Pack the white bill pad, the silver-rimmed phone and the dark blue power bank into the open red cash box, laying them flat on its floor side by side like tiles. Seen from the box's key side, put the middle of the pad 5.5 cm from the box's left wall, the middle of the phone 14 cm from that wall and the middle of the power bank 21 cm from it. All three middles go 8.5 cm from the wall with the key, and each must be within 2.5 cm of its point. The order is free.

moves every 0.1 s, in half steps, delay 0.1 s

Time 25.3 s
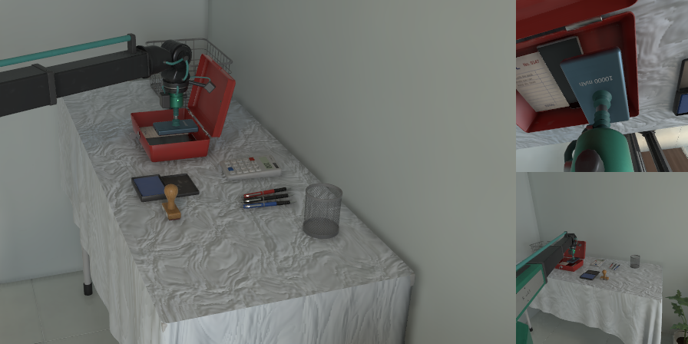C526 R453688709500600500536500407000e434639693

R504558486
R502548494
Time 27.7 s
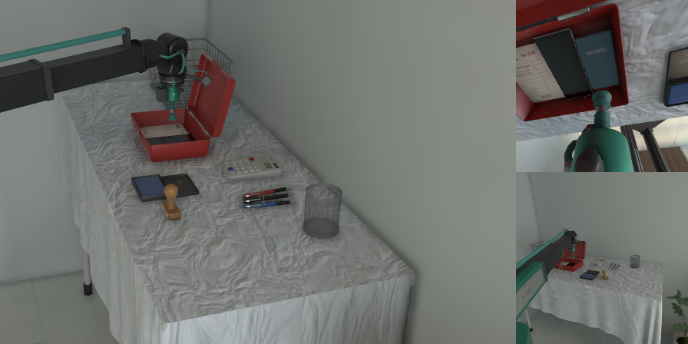C526 R450679705500600500536500407040e432634689

R468440488
R476456490
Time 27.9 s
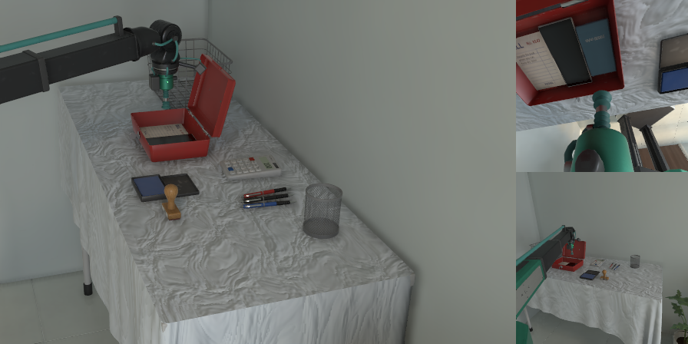C526 R446671704500600500536500407040e428627687

R486476494
R494488498
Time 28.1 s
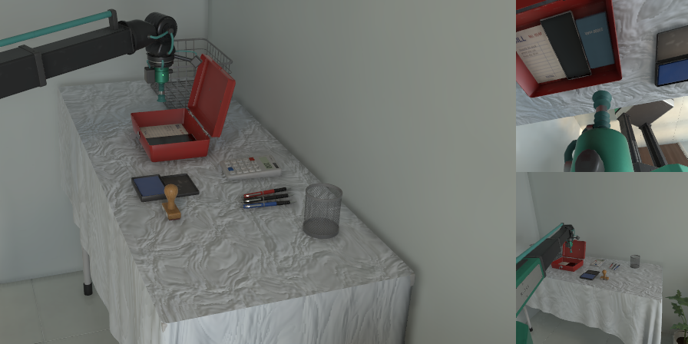C526 R444667703500600500536500407040e426622686

R498498500
hold
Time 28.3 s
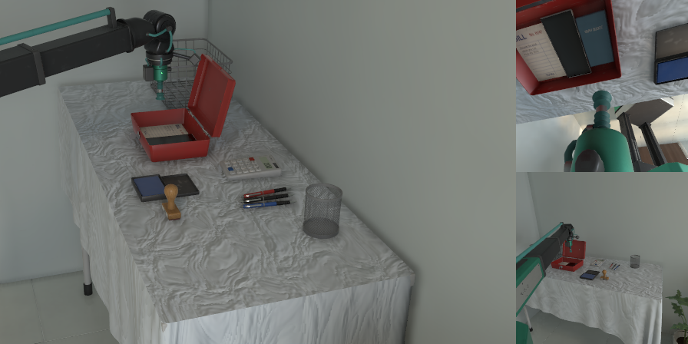C526 R443666703500600500536500407040e425621686

hold
hold
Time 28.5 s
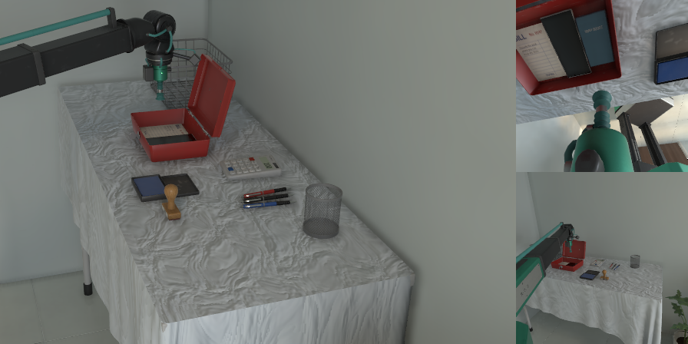C526 R443667703500600500536500407040e425621686

hold
hold
